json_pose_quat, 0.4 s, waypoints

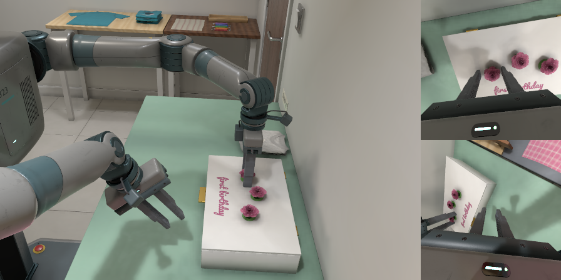R 546 -202 110, 47 25 -85, -81 -27 -53, 29. L 732 13 83, 0 0 -100, 0 -100 0, 60. Base. Camera 639 -818 723, -2 84 -54, 100 4 4
{"right": {"position": [0.546, -0.202, 0.110], "rotation": [0.247, -0.788, 0.551, -0.124], "gripper": 0.029}, "left": {"position": [0.732, 0.013, 0.083], "rotation": [0.002, -1.000, -0.002, -0.001], "gripper": 0.060}, "base": [0.000, 0.000, 0.000]}

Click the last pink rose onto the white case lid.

{"right": {"position": [0.547, -0.201, 0.110], "rotation": [0.246, -0.788, 0.551, -0.125]}, "left": {"position": [0.732, 0.012, 0.101], "rotation": [-0.001, -1.000, -0.002, -0.001]}}
